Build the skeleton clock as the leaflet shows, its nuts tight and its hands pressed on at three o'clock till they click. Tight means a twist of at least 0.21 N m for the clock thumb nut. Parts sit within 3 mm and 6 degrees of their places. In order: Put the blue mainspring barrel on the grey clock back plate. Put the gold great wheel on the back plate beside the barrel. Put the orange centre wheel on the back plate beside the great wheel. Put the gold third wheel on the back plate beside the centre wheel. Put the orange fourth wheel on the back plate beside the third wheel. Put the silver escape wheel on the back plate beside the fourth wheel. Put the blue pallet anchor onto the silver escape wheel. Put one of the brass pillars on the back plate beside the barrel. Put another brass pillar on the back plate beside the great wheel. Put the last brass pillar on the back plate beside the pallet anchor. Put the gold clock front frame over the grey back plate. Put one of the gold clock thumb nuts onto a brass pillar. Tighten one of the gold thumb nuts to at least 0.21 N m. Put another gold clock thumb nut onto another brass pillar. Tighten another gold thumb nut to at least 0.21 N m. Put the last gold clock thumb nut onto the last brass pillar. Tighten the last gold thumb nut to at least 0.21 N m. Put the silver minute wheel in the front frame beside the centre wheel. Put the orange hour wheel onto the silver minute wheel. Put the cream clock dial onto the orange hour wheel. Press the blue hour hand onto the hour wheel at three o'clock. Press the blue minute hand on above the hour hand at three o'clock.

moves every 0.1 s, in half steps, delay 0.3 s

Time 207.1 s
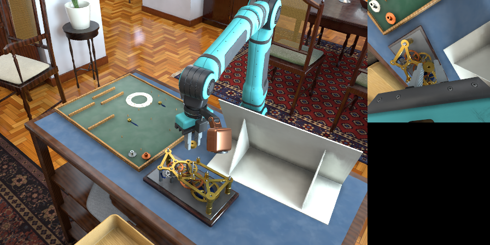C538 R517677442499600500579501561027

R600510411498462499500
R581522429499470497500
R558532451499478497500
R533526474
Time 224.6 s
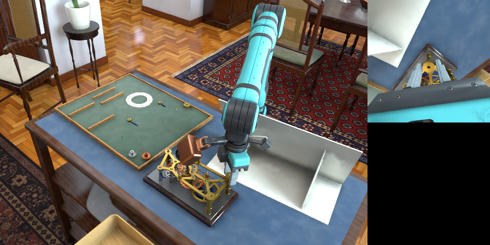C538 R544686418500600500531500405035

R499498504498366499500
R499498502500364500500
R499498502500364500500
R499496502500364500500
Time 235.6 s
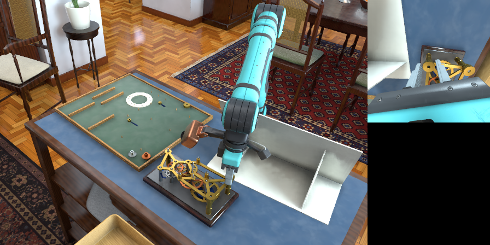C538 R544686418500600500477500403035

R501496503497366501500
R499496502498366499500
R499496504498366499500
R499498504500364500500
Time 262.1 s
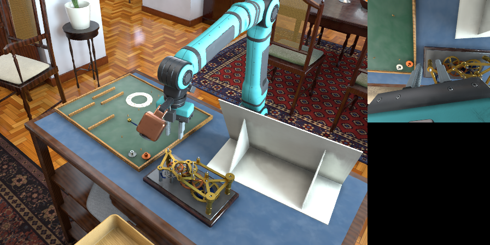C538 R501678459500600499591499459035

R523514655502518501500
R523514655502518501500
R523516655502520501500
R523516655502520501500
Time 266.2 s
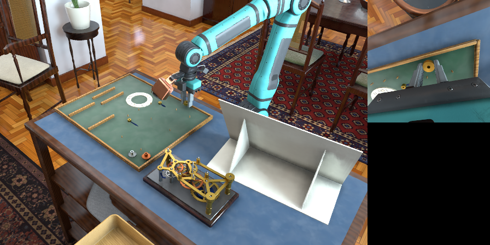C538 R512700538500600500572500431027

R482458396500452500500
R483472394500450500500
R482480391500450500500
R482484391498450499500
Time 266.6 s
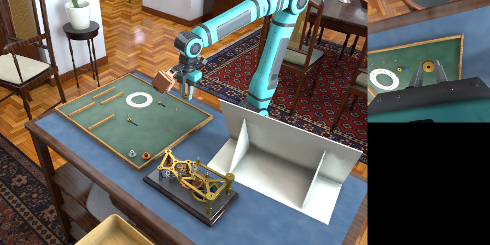C538 R510687529500600500581500441027

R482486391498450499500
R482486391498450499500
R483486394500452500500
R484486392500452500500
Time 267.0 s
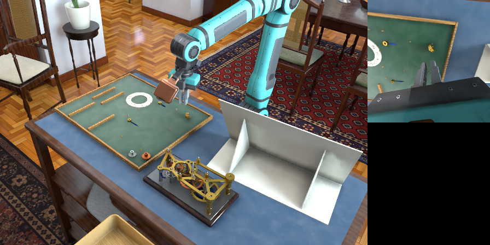C538 R507684512500600500594501465000

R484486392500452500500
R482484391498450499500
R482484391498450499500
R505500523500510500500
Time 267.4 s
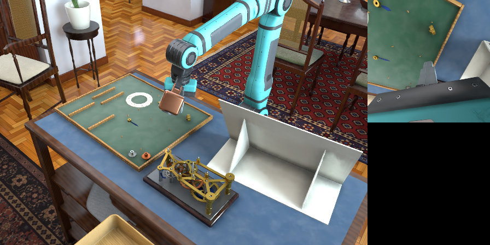C538 R504682495500600501600500491000

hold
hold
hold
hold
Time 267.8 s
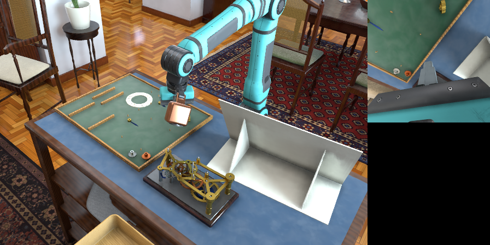C538 R501680479500600501599500515000

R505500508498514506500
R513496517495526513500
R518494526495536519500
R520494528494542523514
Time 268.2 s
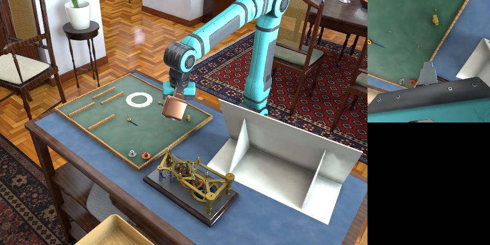C538 R503681489500600501600500501000

R520496528491544524507
R518496528491544524506
R520496528489544524500
R520496528487544523504
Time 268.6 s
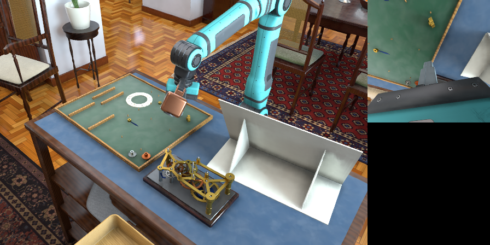C538 R505681492492600499599508485004

R520496528485544524500
R520496528485542524505
R520496528483542524500
R520496528483542524505
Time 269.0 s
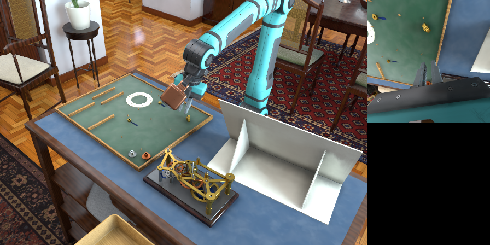C538 R508681496479598498590519461013

R520496528481542523500
R520496528479540522505
R520500528479540522500
R520502528477538522504
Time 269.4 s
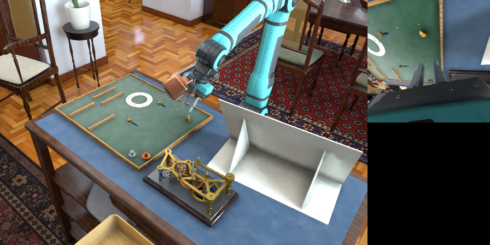C538 R511680500466594496576525439023

R520506528475538521500
R520510528473538522503
R521516529473538522500
R521524529473536522500
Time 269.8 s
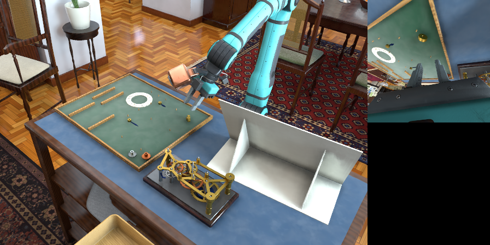C538 R514680504453588495557525422032

R520534528471536521500
R520544528469534521500
R518558528469534521500
R514568526470530519505
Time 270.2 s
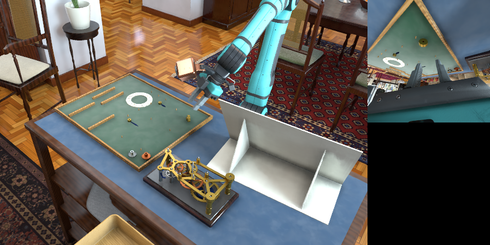C538 R517683508442581493537518409035

R502564518478522513500
R491550512487514508497
R490528505492506504500
R493514502
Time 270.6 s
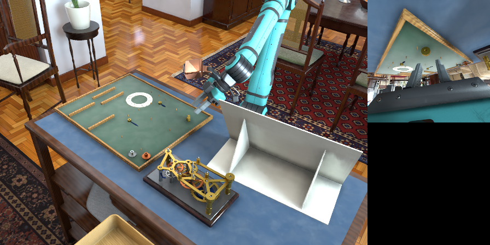C538 R519691513432573492518506402040

hold
hold
hold
hold
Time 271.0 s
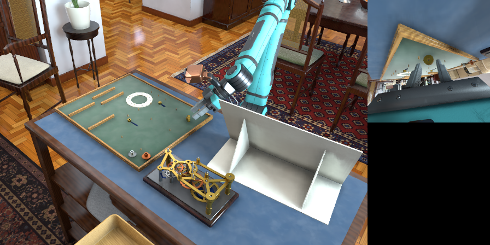C538 R518698514429570491512500401037

R501498503
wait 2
R491504501
R481508500
R475514499
R475516498
R479516499
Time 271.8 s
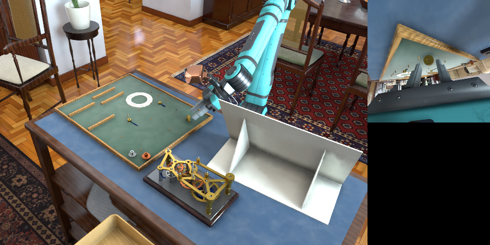C538 R517698514429570491512500401037

R483516500
R489512500
hold
hold
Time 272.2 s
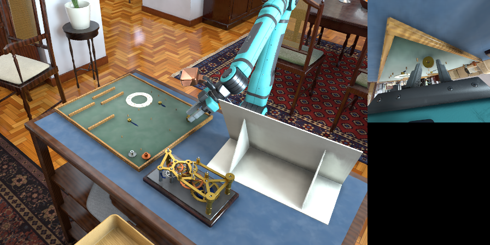C538 R513701513429570491512500401037

R499498502500500500463
hold
hold
hold
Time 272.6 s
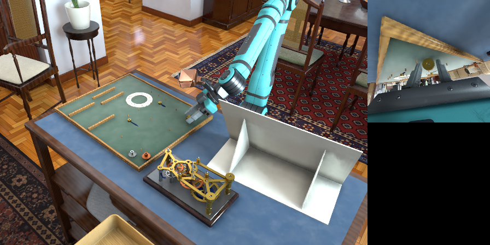C538 R512702513429570491512500401027

R502494501
R503480499501500498500
R501462496501500492500
R502452490499504478500
R500450483498508465500
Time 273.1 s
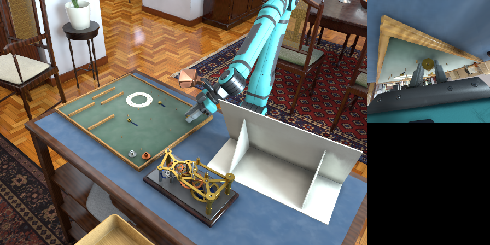C538 R512702513429570491512500401027

R500456477497510456500
R499460472496512452500
R500462470497514450500
R499462468497516450500
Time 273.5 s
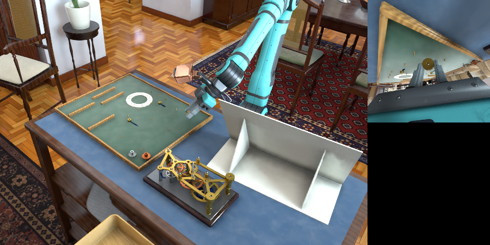C538 R512696512437577493509498400027

R498462465499518451500
R497464461499520451500
R495466456500524453500
R490466450499528455500
